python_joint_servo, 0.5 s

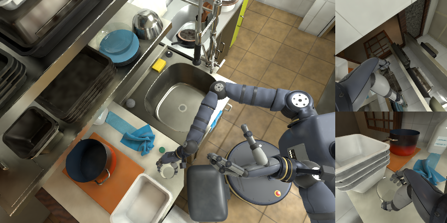R joints 81 33 -96 85 -138 44 -72, 693 -80 923, 20 54 -82, 93 -36 0, 70, tips 15 4 125, 21 88 125, 4 89 125, -12 84 122, -27 85 109. L joints 140 26 -90 114 -139 66 7, 469 -71 1499, 48 -86 17, -87 -50 -4, 96, tips 15 12 123, 21 -106 124, 4 -106 125, -13 -107 122, -28 -104 102. Torso joints 686. Camera 596 14 2018, 3 -37 -93, -98 18 -10
right.servo_j([1.413, 0.580, -1.676, 1.490, -2.403, 0.764, -1.260])
right.gripper.move(0.070)
right.move_thumb(0.015, 0.004, 0.125)
right.move_index(0.021, 0.088, 0.125)
right.move_middle(0.004, 0.089, 0.125)
right.move_ring(-0.012, 0.084, 0.122)
right.move_little(-0.027, 0.085, 0.109)
left.servo_j([2.452, 0.451, -1.571, 1.984, -2.425, 1.146, 0.116])
left.gripper.move(0.096)
left.move_thumb(0.015, 0.012, 0.123)
left.move_index(0.021, -0.106, 0.124)
left.move_middle(0.004, -0.106, 0.125)
left.move_ring(-0.013, -0.107, 0.122)
left.move_little(-0.028, -0.104, 0.102)
torso.move(0.686)

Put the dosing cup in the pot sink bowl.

right.servo_j([1.503, 0.766, -1.661, 1.721, -2.410, 0.954, -1.127])
right.gripper.move(0.055)
right.move_thumb(0.016, 0.030, 0.123)
right.move_index(0.021, 0.069, 0.124)
right.move_middle(0.004, 0.085, 0.125)
right.move_ring(-0.012, 0.082, 0.122)
right.move_little(-0.027, 0.085, 0.110)
left.servo_j([2.454, 0.450, -1.570, 1.981, -2.422, 1.145, 0.113])
torso.move(0.685)
